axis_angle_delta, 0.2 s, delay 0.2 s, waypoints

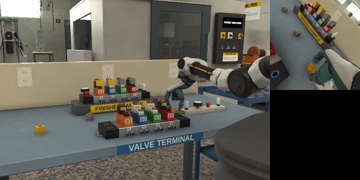R 656 -430 39, 0 0 -100, 100 6 0, 42, tips 15 18 124, 24 76 125, 7 76 125, -10 40 66, -21 39 60. Base. Camera -49 490 323, 72 -67 -17, -68 -73 0

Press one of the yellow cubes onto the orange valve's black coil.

position: 0.0 0.0 -1.5; rotation: 0.72 -0.09 -0.69 0.5; gripper: 4.3; thumb: 0.0 -0.1 0.0; index: 0.0 0.0 0.0; middle: 0.0 0.0 0.0; ring: 0.0 0.0 0.0; little: 0.0 0.1 -0.1
base: 0.0 0.0 0.0
